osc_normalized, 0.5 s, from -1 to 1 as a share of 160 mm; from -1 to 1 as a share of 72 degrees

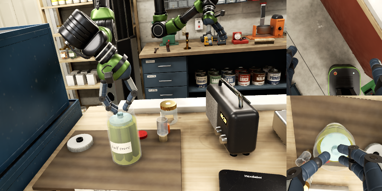R 502 -614 1091, 0 0 -100, -74 -67 0, 13, tips 0 -16 145, 12 14 146, -12 14 147. L 461 180 1132, 39 -3 -92, -9 -100 0, 126, tips 0 75 145, 12 -74 147, -12 -74 147. Base. Camera 948 -1011 1367, -61 69 -39, 77 63 -10

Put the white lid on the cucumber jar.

[0.000, -0.005, 0.136, 0.000, 0.000, 0.000, 0.77, 0.000, 0.000, 0.000, 0.000, 0.000, 0.000, 0.000, 0.000, 0.000, 0.000, 0.000, 0.000, 0.000, 0.000, 0.000, -1.00, 0.000, 0.000, 0.000, 0.000, 0.000, 0.000, 0.000, 0.000, 0.000, 0.000, 0.000, 0.000]
